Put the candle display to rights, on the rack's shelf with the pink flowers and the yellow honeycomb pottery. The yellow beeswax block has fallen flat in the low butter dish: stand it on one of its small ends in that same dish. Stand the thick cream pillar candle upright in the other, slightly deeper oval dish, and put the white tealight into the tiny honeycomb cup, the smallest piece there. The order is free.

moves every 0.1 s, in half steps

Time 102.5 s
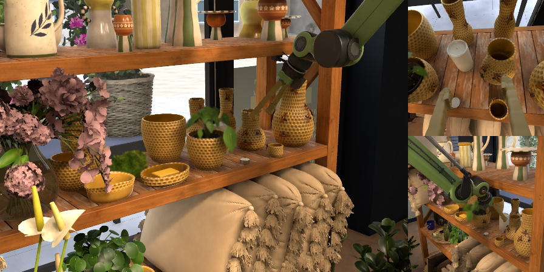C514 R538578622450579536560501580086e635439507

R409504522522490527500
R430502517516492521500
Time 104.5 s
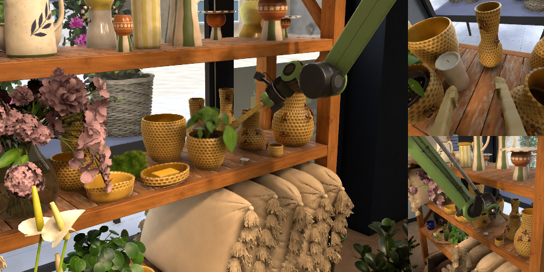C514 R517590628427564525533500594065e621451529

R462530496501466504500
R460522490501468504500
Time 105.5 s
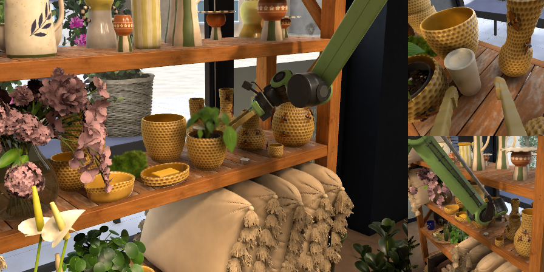C514 R508595626421561507508499600065e614459540

R495508497499502498500
R489516499499504496500
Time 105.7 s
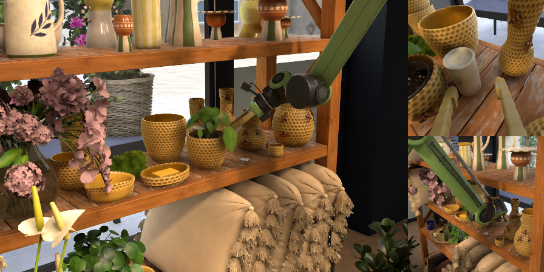C514 R507597626422562507509500600065e614460540

R487520497499504496500
R482522496499504496500
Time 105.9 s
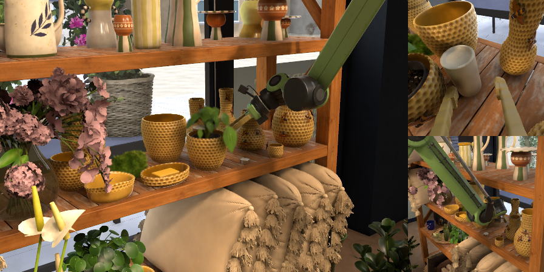C514 R505599626423563508511500599065e612461541

R483520498499502496500
R484514502499502496500
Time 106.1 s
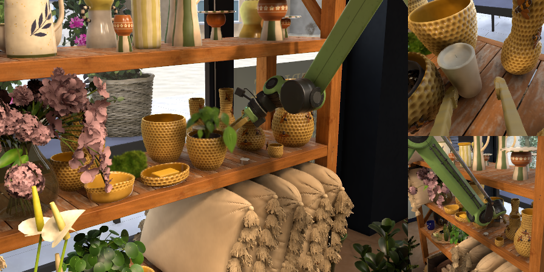C514 R503602626424564508511500599065e610462542

R489508507
R492504510
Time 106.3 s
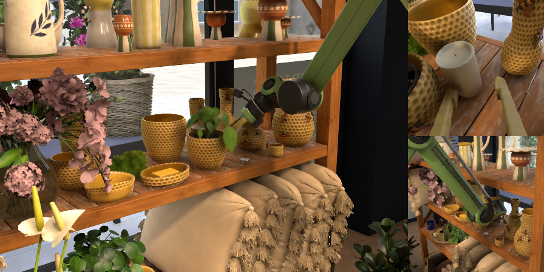C514 R502602626424565508512501599065e609463542

R493500514
R496498516
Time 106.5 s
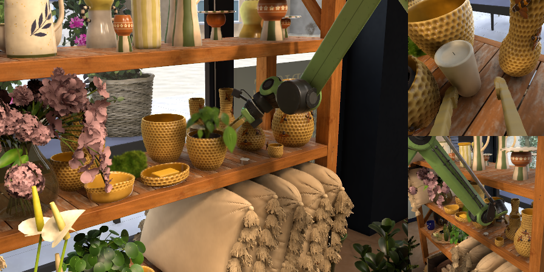C514 R501603628424565508512501599065e609464543

R496498516
R499498513
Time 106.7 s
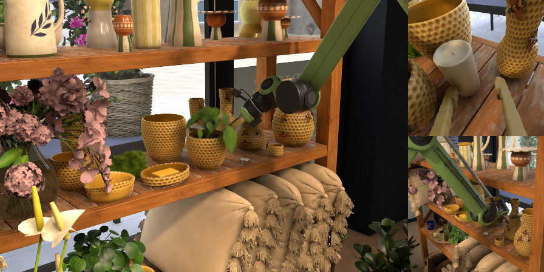C514 R501603630424565508512501599065e609464544

R500498508
hold
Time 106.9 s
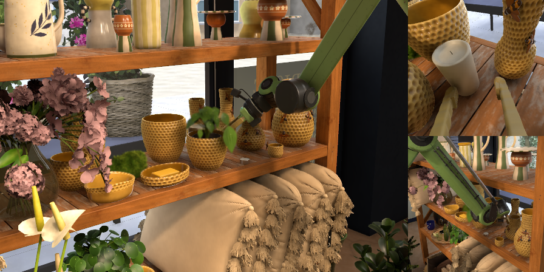C514 R501603630424565509512500599065e609465544

R500498500
hold
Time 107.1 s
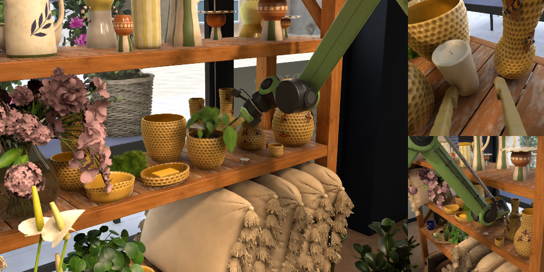C514 R501603631424565509512500599065e609465544

hold
R496492493501496504500
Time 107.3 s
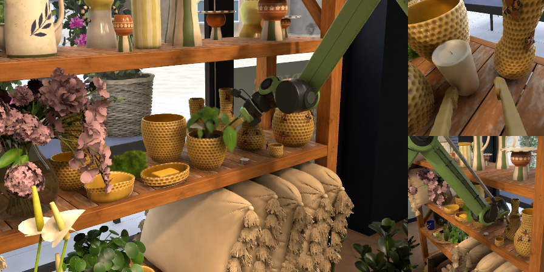C514 R501603630424564508511500599065e608465544

R493486487502490508500
R487482483503482510500
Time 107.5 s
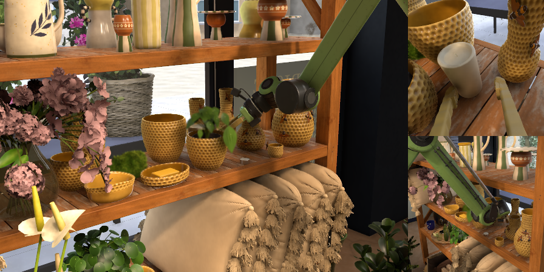C514 R500601629422562506507500600065e609465545

R482478480501478510500
R476478481501480510500
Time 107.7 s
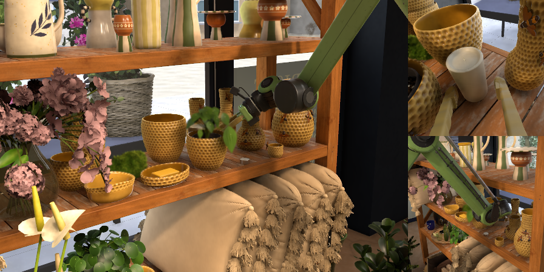C514 R497599627419559499499500600065e608466545

R474482486501484510500
R469486492500490506500
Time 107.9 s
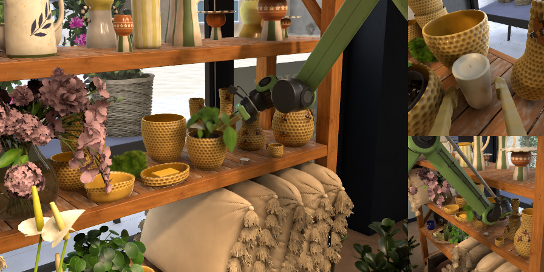C514 R495598626418557496495499600065e608467546

R468490496499494504500
R474492496
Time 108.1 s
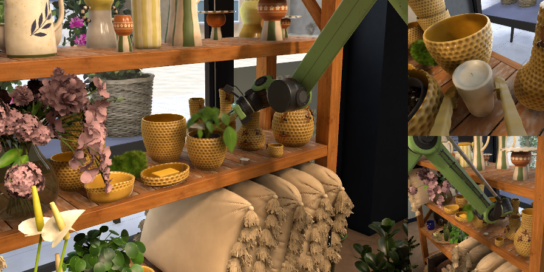C514 R492597626418556494492500600065e606468547

R483496498
hold
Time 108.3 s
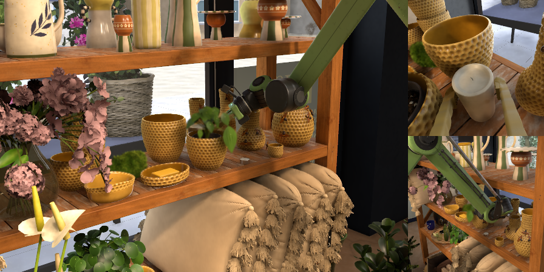C514 R490597625417556493492500600065e605468547

hold
R502496499500500500485
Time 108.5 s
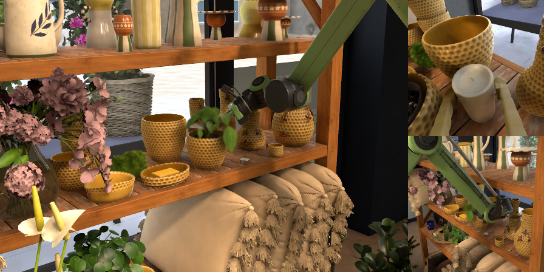C514 R489597625417556494492500600065e605468547

hold
hold
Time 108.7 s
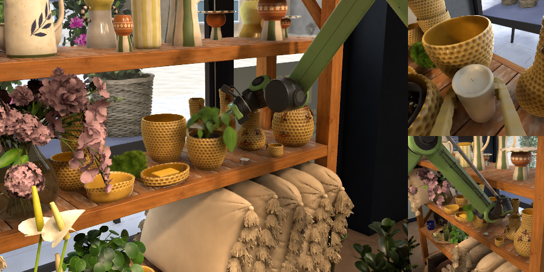C514 R489597625417556493492500600060e605468547

hold
hold
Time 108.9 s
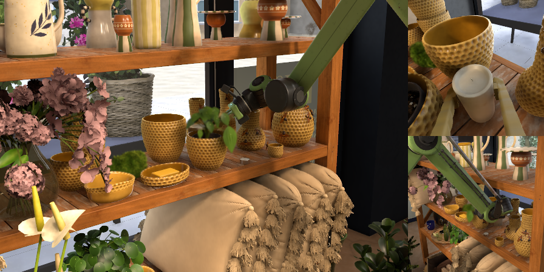C514 R489597625417556494492500600058e605468547

hold
hold
hold
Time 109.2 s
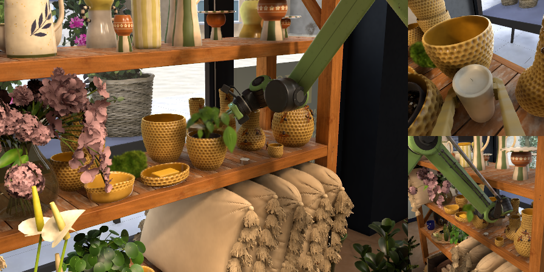C514 R489597625417556494492500600057e605468547

R507494502500504500500
R516490504500508500500
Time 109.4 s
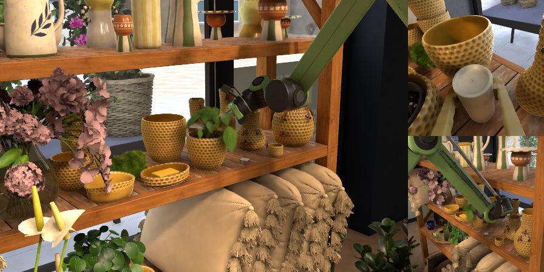C514 R490597626417556494493500600057e605468546

R530484504500510500500
R547478506500512500500
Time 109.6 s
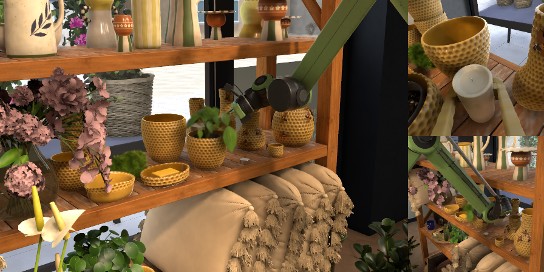C514 R492596626417556497496500600057e607466545

R568476507500514500500
R583478503500512500500
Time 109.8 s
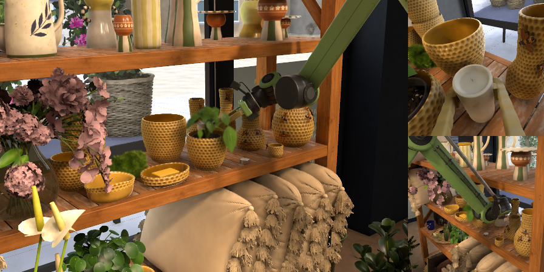C514 R499594627417556501502500600057e611463543

R591482490500510500500
R591486476500508500500
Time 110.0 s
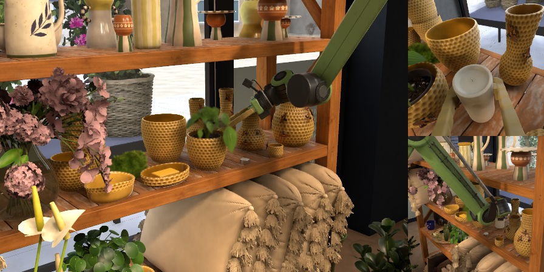C514 R508592627417556504505500600057e616460541

R583486455500510500500
R576486436500510500500
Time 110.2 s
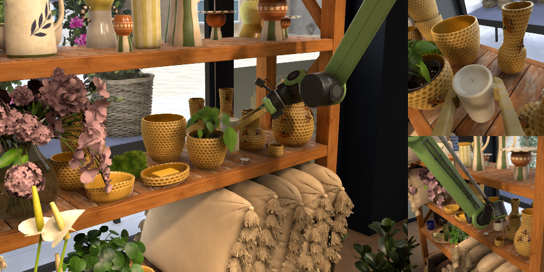C514 R517591623417555507509500600057e620456538

R567488418499512498500
R562488407499514498500
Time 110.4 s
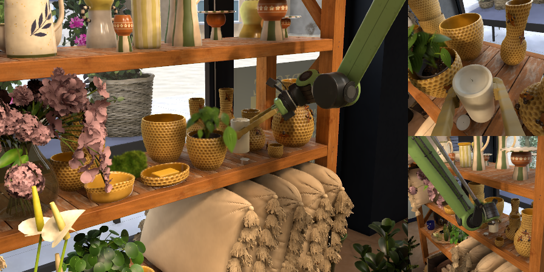C514 R524590615418556511513500599057e624451532

R549490398500514500500
R539494397500512500500
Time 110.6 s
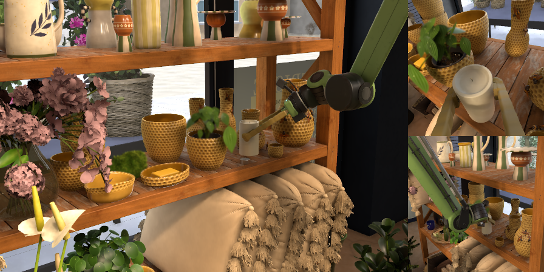C514 R529589604419556516519500598057e627447525

R521498393498512501500
R507500393498512501500
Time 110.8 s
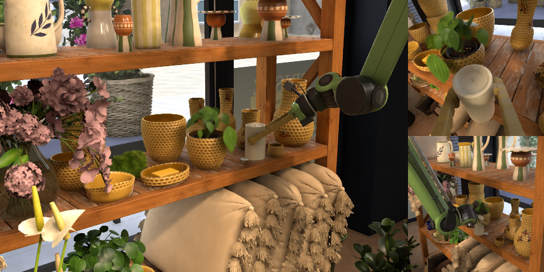C514 R532590594419556520524500597057e628445519

R490500393500512500500
R477498397500512500500
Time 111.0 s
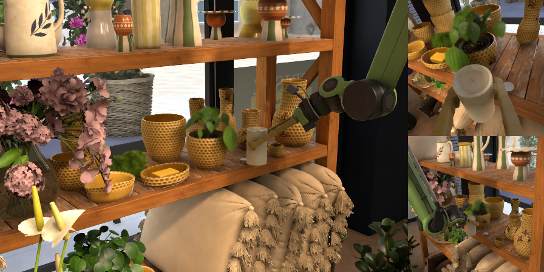C514 R532590585420555523527500596057e627443513

R458496406498512501500
R443492416498512501500
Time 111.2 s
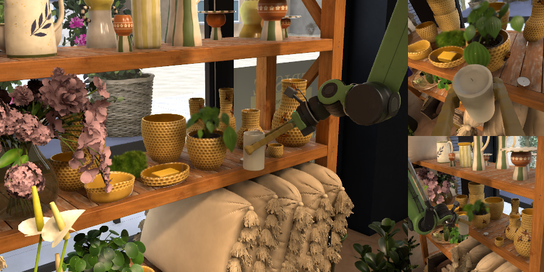C514 R527590573422556528533500594057e625442508

R422488432498512501500
R410482441500512500500
